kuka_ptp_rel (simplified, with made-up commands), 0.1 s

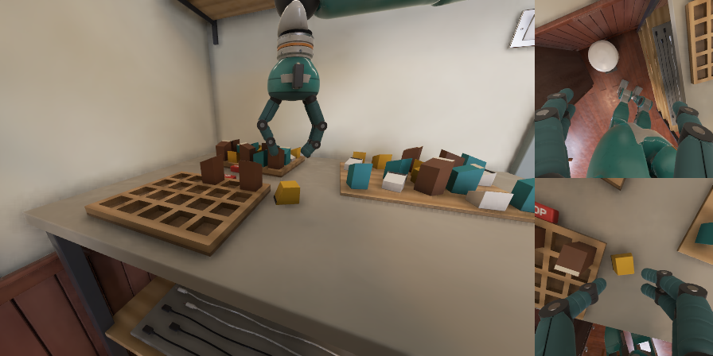R joints 107 77 -77 111 -81 85 -8, 477 -233 914, 0 0 -100, -40 -92 0, 46, tips 0 -32 145, 12 31 147, -12 31 147. L joints 125 91 -58 136 -51 101 11, 300 220 1074, 1 0 -100, 38 -93 0, 126, tips 0 75 145, 12 -74 147, -12 -74 147. Torso joints 408. Base. Head -26 20. Camera 183 -41 978, 85 -41 -34, -44 -90 0

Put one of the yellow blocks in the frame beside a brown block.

R: PTP_REL {A1 0.36, A2 -0.60, A3 -0.23, A4 -0.39, A5 -0.02, A6 0.78, A7 1.94}
R: GRIP(51.4)
R: SET_thumb({thumb_x 0.0, thumb_y -1.4, thumb_z 0.0})
R: SET_index({index_x 0.0, index_y 1.5, index_z 0.0})
R: SET_middle({middle_x 0.0, middle_y 1.4, middle_z 0.0})
